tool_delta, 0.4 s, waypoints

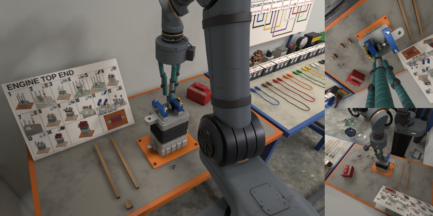R 36 445 612, 1 100 1, -74 1 -67, 23. Base. Camera 684, 1 65 76, 100 -2 0

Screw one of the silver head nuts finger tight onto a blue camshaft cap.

R500500500499500392500 B500500500
